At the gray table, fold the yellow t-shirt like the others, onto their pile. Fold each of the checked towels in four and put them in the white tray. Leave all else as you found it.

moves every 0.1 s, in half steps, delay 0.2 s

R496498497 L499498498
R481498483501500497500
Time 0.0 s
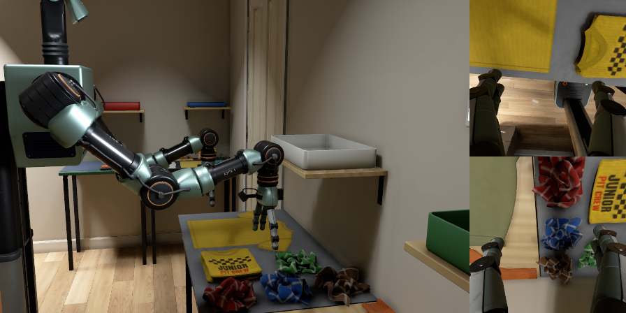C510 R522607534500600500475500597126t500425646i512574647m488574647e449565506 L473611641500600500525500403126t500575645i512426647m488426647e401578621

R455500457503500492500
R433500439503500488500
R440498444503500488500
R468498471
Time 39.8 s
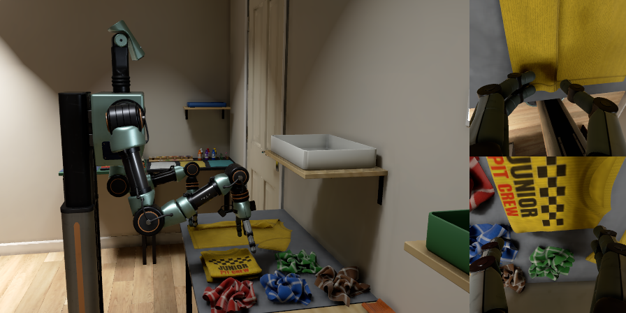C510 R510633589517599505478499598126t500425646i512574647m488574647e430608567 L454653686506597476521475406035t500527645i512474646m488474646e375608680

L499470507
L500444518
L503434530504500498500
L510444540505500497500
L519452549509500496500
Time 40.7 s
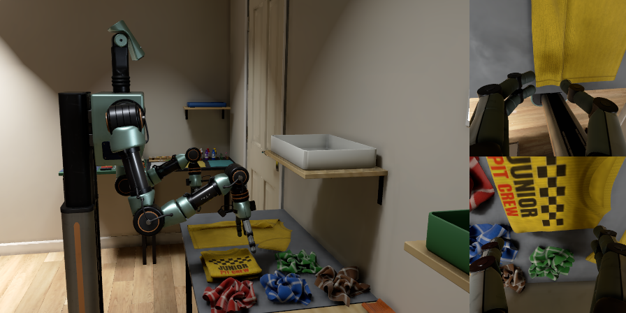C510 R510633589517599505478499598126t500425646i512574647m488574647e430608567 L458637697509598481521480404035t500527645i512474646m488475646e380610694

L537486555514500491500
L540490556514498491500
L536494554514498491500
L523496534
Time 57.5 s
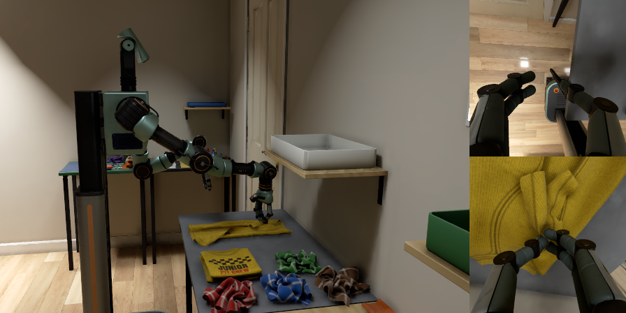C510 R530652700495599515432486572000t500491645i512503646m488503647e462576660 L465633769519598497521493402035t500527645i512474646m488475646e382608764

R493498503t500483501i500519501m500521500
R493498503504500500500t500480502i500522502m500522501
R493494503504500500500t500486502i500515501m500515501
R493494503504500500500t500495500i500507500m500506500
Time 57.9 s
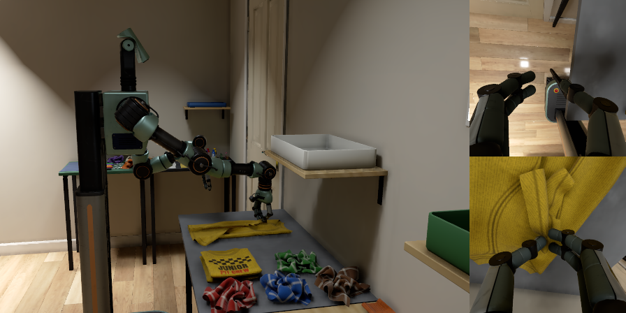C510 R530652701495598517432484572009t500486644i512512645m488512646e461578660 L465633769519598497521493402035t500527645i512474646m488475646e382608764

R495494503503500501500i500501500m500501500
R495492503503500501500
R495490503503500501500
R494492501503500501500
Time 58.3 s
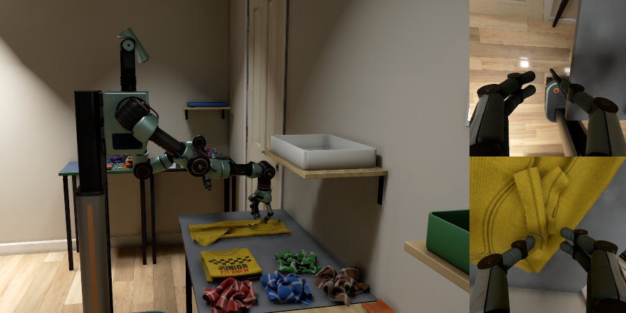C510 R529651703495598520433482572036t500473645i512526647m488526647e460579660 L465633769519598497521493402035t500527645i512474646m488475646e382608764

R496492500503500501500
hold
hold
hold
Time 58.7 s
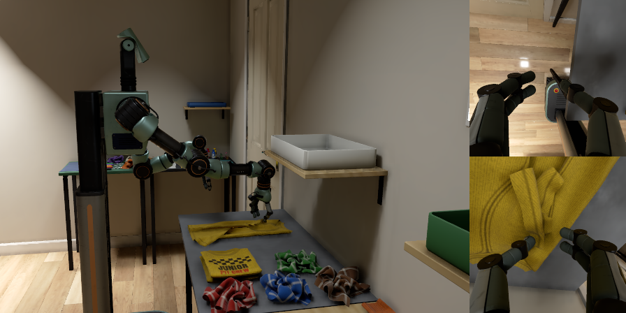C510 R528650703494597522433480571035t500473645i512525647m488526647e459580659 L465633769519598497521493402035t500527645i512474646m488475646e382608764

R489474485504504498500
R477454471506506499500
R465454455507508501500
R457468443504508503500
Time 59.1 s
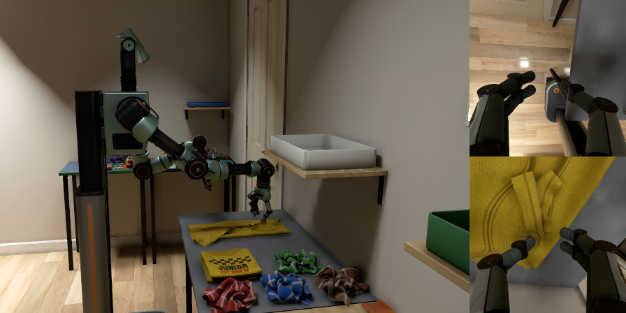C510 R527647702495597523434480572035t500473645i512525647m488526647e457582659 L465633769518598497521493402035t500527645i512474646m488475646e382608764

R450484437502508504500
R448490436500506504500
R448494436499506503500
R448494436496506502500
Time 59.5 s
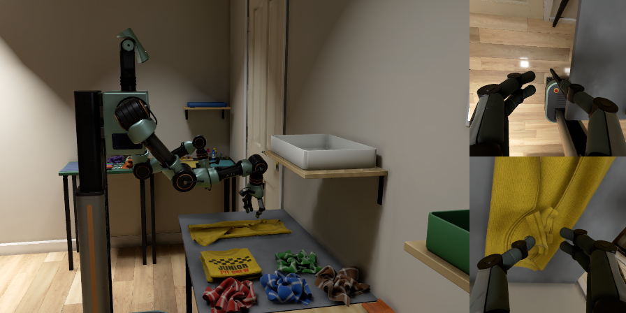C510 R518641691496596526438477575035t500473645i512525647m488526647e446594654 L465633769519598497521493402035t500527645i512474646m488475646e382608764

R446494437494504501500
R446496437491504500500
R445498440490504498500
R443498441489504496500
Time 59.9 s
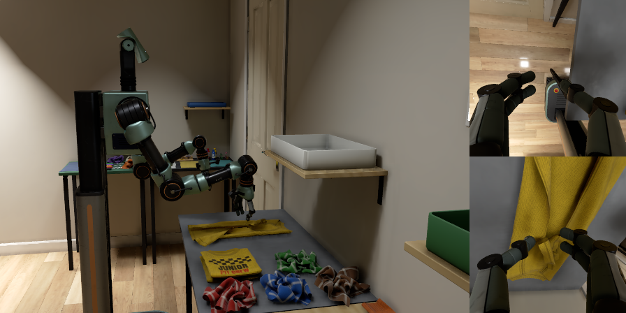C510 R507640678496597524441479578035t500473645i512525647m488526647e436601648 L465633769519598497521493402035t500527645i512474646m488475646e382608764

R440498444488504494500
R439500447488506494500
R440504449488506494500
R438508448491506495500
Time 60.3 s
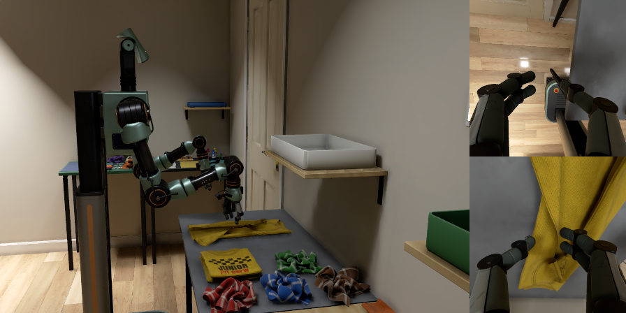C510 R496640666500599516443487581035t500473645i512525647m488526647e423607643 L465633769519598497521493402035t500527645i512474646m488475646e382608764

R438510448492504497500
R437512450493504499500
R438516452493504499500
R437518455493506499500
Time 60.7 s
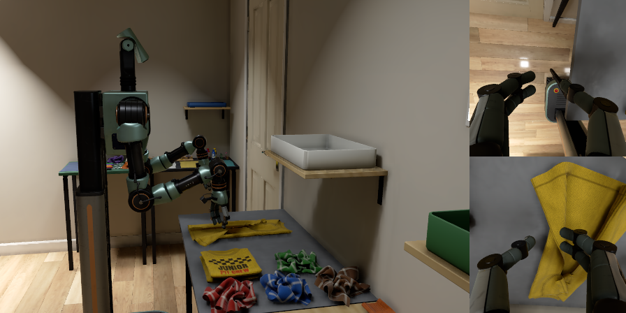C510 R483642655504599510446494584035t500473645i512525647m488526647e408610637 L465633769519598497521493402035t500527645i512474646m488475646e382608764

R451514466
R474504483497502499500
R496500495498500501500
hold
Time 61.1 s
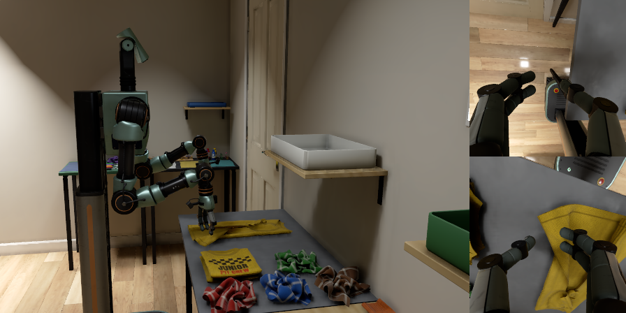C510 R472645647505600506449497586035t500473645i512525647m488526647e395610630 L465633769519598497521493402035t500527645i512474646m488475646e382608764

Ri500499500m500499500
R496502502498494501500t500502500i500498500m500498500
R495510503495482503500t500509498i500493498m500493498
R495516504494478505500t500503499i500497499m500497499
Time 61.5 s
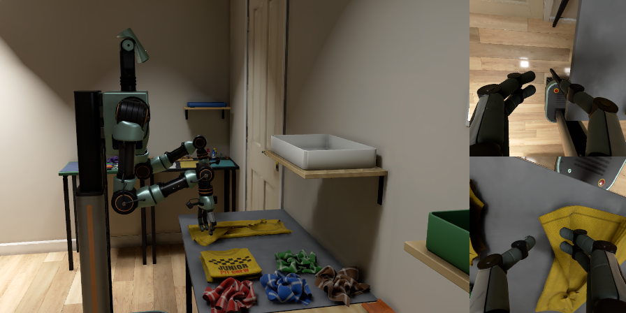C510 R472645647504600505449498586035t500473645i512525647m488525647e395610630 L465633769519598497521493402035t500527645i512474646m488475646e382608764

R495520504494478505500t500509497i500492498m500493498
R495522504495482504500t500497501i500502501m500502501
R495524503496486502500
R495524503498492501500
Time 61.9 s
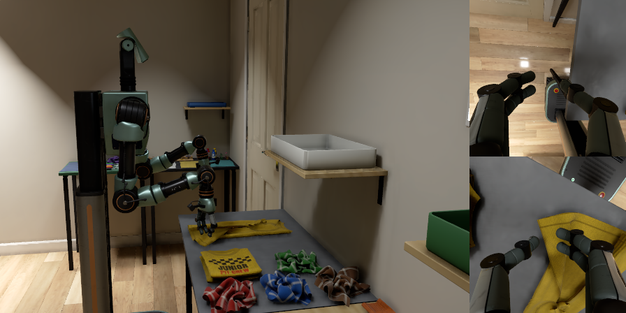C510 R471649648500600501437499577021t500481643i512519645m488520645e395610634 L465633769519598497521493402035t500527645i512474646m488475646e382608764

R494522501500494500500t500498501
R495522503500496500500
R496524500500496500500
R496518500
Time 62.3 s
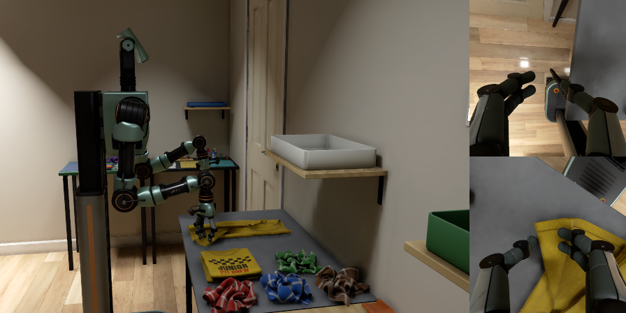C510 R470654648499600500432499573030t500476645i512522647m488523646e393609636 L465633769519598497521493402035t500527645i512474646m488475646e382608764

hold
hold
hold
R497502499i500501500m500501501
hold
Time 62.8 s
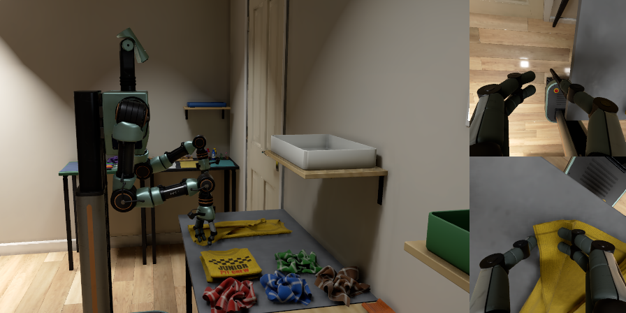C510 R470657649499600500431499572030t500476646i512523646m488522646e393609636 L465633769519598497521493402035t500527645i512474646m488475646e382608764

R497502499m500502501
hold
R499504498
Rm500503501
hold
Ri500501501
Rm500504502
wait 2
R497504499t500505500i500495500m500496501
R496504500
R495502503t500505500i500495500m500495500
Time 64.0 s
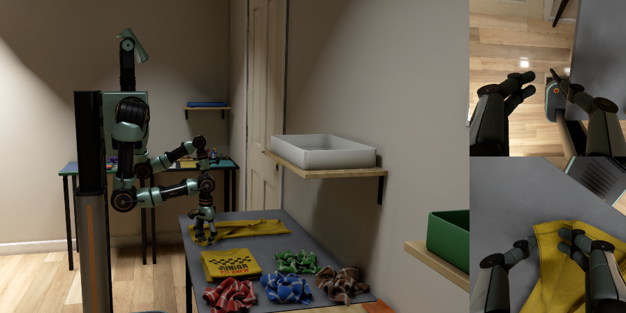C510 R470657649499600500431499572029t500476646i512523647m488522646e393609635 L465633769519598497521493402035t500527645i512474646m488475646e382608764

R495502503t500505500i500495500m500495500
Rt500505500i500495500m500496500
R496502502t500505500i500495500m500496501
R495502503t500505500i500495500m500496501
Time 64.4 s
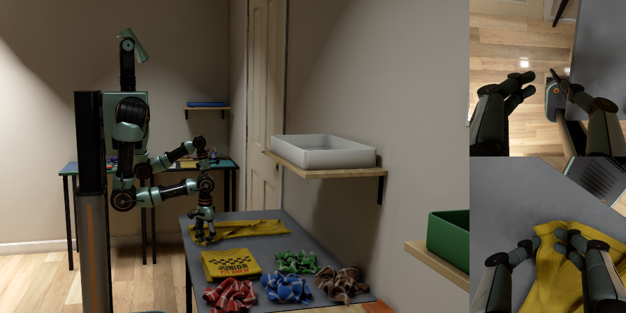C510 R469657649499600500431499572016t500483646i512516647m488515646e392609636 L465633769519598497521493402035t500527645i512474646m488475646e382608764

R495504503t500505500i500495500m500496500
R496504502t500505500i500495500m500496500
R496502502t500505500i500495500m500496500
Rt500506500i500495500m500496501
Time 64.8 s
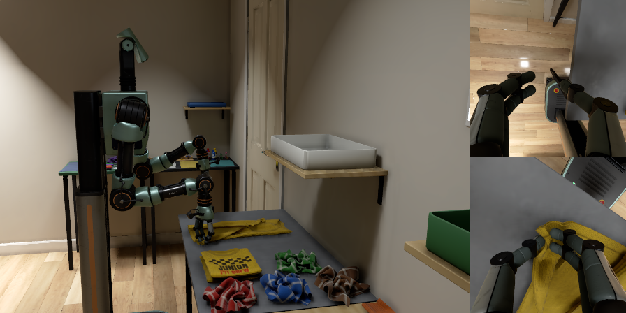C510 R468657650499600500431499572005t500488646i512511646m488509646e391609638 L465633769519598497521493402035t500527645i512474646m488475646e382608764

R497504499t500506500i500495500m500496501
R497504499t500507499i500495500m500495500
Rt500502499i500494500m500499500
Ri500493499m500500499
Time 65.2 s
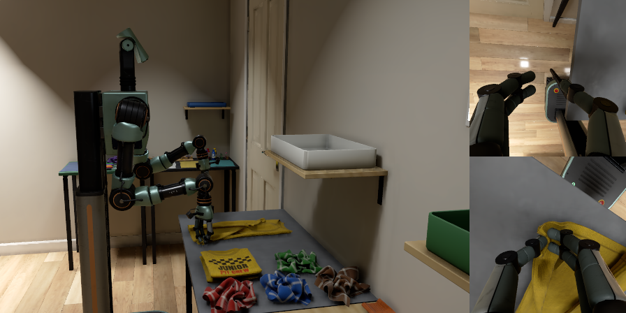C510 R468657651499600500431499572000t500491647i512507647m488506647e391608638 L465633769519598497521493402035t500527645i512474646m488475646e382608764

Rt500512495i500493497m500493497
Rt500521490i500487493m500486494
R499504498t500529483i500481489m500479490
Rt500529483i500480489m500479489
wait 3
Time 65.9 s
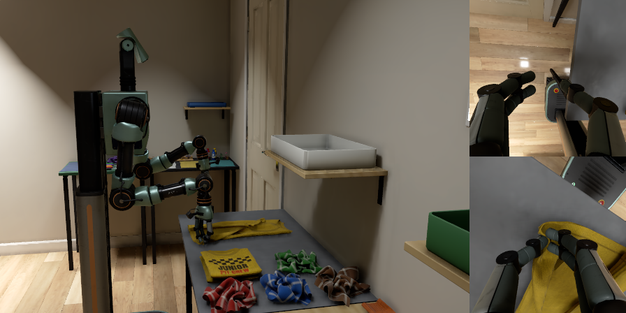C510 R468657651499600500431499572000t500492647i512505647m488505647e391608639 L465633769519598497521493402035t500527645i512474646m488475646e382608764

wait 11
R495492498503506501500
R491482500508514503500
R488474503508518503500
R486472504508520503500
R486474507508522503500
R485478510507522506500
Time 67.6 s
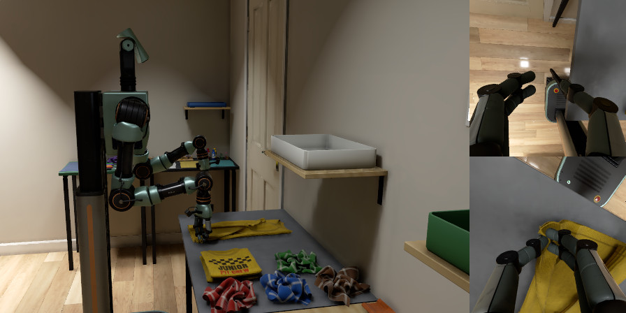C510 R467654651498600504437496577000t500492647i512505647m488505647e390609637 L465633769519598497521493402035t500527645i512474646m488475646e382608764

R484480514509522505500
R486482518511524504500
R485484520512522506500
R485490520512520506500
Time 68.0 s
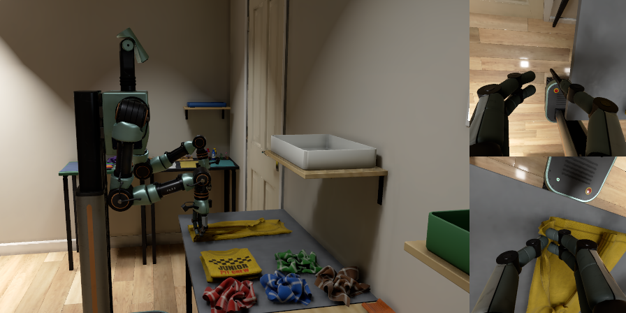C510 R464650653496599510450490586000t500493647i512505647m488505647e389608636 L465633769519598497521493402035t500527645i512474646m488475646e382608764

R488496521513518505500
R488500521514518507500
R488506521514514507500
R489512523513512505500
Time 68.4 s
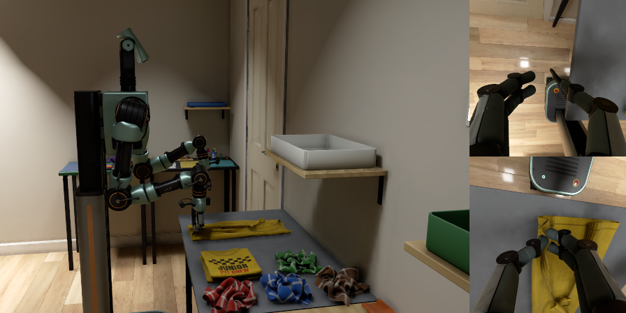C510 R461648658495598519464481591000t500493647i512505647m488505647e388608636 L465633769519598497521493402035t500527645i512474646m488475646e382608764

R491516522512510506500
R492514519512508506500
R496508511
R497502504503502501500
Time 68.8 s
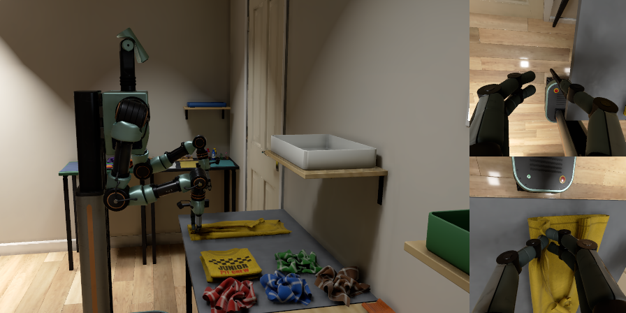C510 R459650663493596528474471592000t500493647i512505647m488505647e386608635 L465633769519598497521493402035t500527645i512474646m488475646e382608764

hold
hold
hold
R497506504503502501500
R497514508505504502500
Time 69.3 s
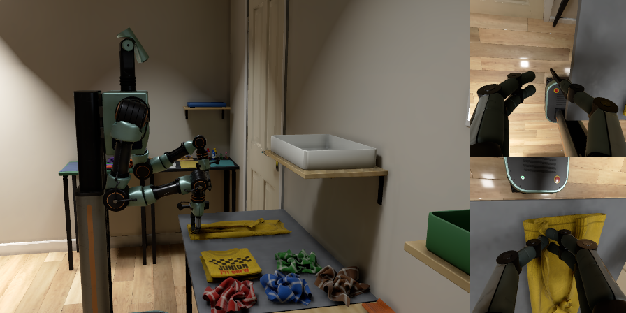C510 R459651665492595531476468592000t500493647i512505647m488505647e386608634 L465633769519598497521493402035t500527645i512474646m488475646e382608764

R495518509506504504500
R495514509506504504500
R496508506
R496502502503502501500
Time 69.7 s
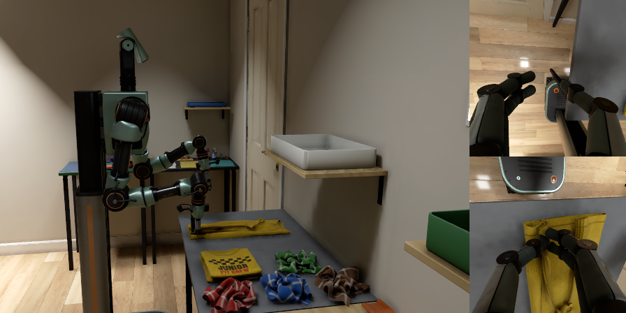C510 R458654666491593535479464591000t500493647i512505647m488505647e386608634 L465633769519598497521493402035t500527645i512474646m488475646e382608764

hold
hold
R499498503502500499500
R497498508503500501500t500522487i500486492m500485492
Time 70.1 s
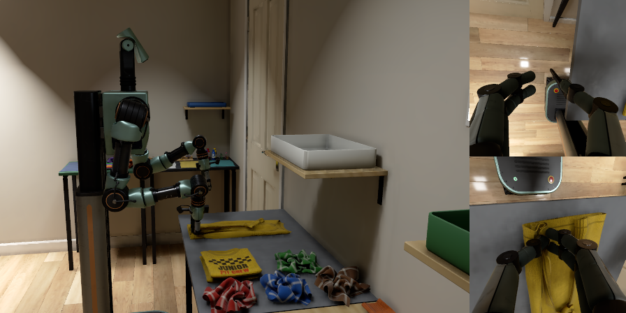C510 R458655667491593536480462591000t500493647i512505647m488505647e386608633 L465633769519598497521493402035t500527645i512474646m488475646e382608764

R496498511505498502500t500503495i500502497m500501497
R498496510t500485499i500517500m500516500
R497496508504500500500t500480500i500520501m500520501
R497496508504500500500t500480501i500518501m500519501
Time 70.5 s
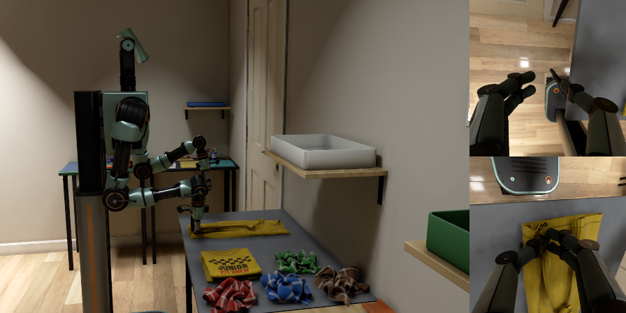C510 R458654669490592538480460589000t500492645i512507645m488507645e386608633 L465633769519598497521493402035t500527645i512474646m488475646e382608764

R497496508505500502500t500491500i500509500m500509500
R497496508505500502500t500496500i500503500
R497496508505500502500t500498500
R497496508505500502500
